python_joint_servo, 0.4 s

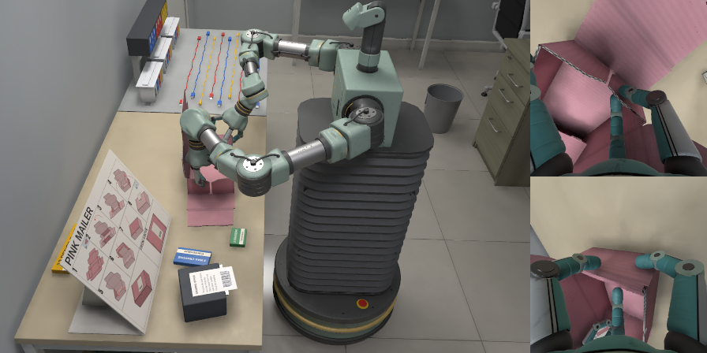R joints 90 24 -101 123 -160 101 105, 500 -49 56, 53 5 -85, -72 55 -41, 57, tips 0 -36 137, 32 16 137, -35 18 138. L joints 81 33 -78 90 -137 120 92, 533 179 54, -5 -1 -100, 22 98 -2, 67, tips 0 9 146, 96 -55 129, -2 -5 139. Torso joints 287. Base. Camera 339 1412 1105, 0 -77 -64, -100 -2 3
right.servo_j([1.567, 0.415, -1.759, 2.138, -2.790, 1.769, 1.827])
right.gripper.move(0.057)
right.move_thumb(0.000, -0.036, 0.137)
right.move_index(0.032, 0.016, 0.137)
right.move_middle(-0.035, 0.018, 0.138)
left.servo_j([1.407, 0.581, -1.369, 1.570, -2.383, 2.095, 1.605])
left.gripper.move(0.067)
left.move_thumb(0.000, 0.009, 0.146)
left.move_index(0.096, -0.055, 0.129)
left.move_middle(-0.002, -0.005, 0.139)
torso.move(0.287)
base.move(0.000, 0.000, 0.000)

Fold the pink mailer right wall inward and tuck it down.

right.servo_j([1.568, 0.397, -1.813, 2.105, -2.783, 1.713, 1.737])
right.move_thumb(0.000, -0.035, 0.137)
right.move_index(0.031, 0.019, 0.137)
right.move_middle(-0.032, 0.020, 0.138)
left.servo_j([1.406, 0.583, -1.369, 1.575, -2.388, 2.092, 1.610])
left.gripper.move(0.052)
left.move_thumb(0.000, -0.003, 0.140)
left.move_index(0.087, -0.050, 0.136)
left.move_middle(0.004, 0.003, 0.134)
torso.move(0.285)
